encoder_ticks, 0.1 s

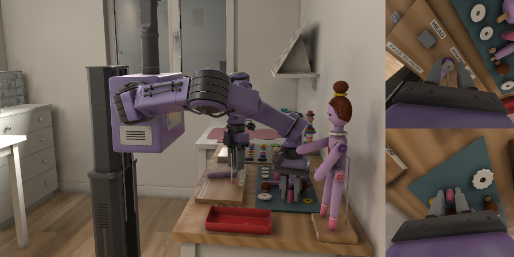R joints 105 34 58 94 -55 -78 5, 527 -156 30, 0 1 -100, -94 34 0, 27. L joints 96 33 76 126 -64 -93 -17, 345 49 58, 0 -1 -100, 68 -73 1, 37. Torso joints 679. Base. Camera 451 -1228 438, -20 96 -19, 98 20 -2
3244,2439,2710,3113,1417,1158,2105,27,3141,2423,2914,3477,1319,989,1856,37,679,0,0,2048

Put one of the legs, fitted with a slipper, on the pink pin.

3241,2438,2710,3110,1415,1160,2104,27,3125,2456,2956,3399,1362,939,1641,37,680,0,0,2048
